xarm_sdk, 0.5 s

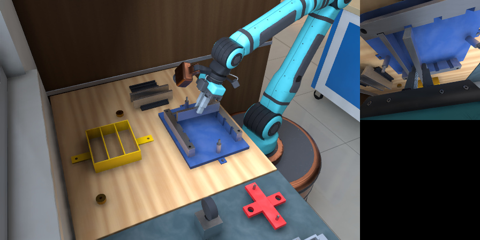R 423 -80 90, 40 -15 -90, 36 93 0, 12. Camera 1054 467 765, -53 -54 -66, -71 70 0
arm.set_servo_cartesian([422.8, -80.0, 90.1, 179.7, 25.5, 159.0])
arm.set_gripper_position(91)

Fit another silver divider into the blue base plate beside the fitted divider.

arm.set_servo_cartesian([420.8, -79.6, 79.4, 179.9, 25.3, 159.0])
arm.set_gripper_position(0)
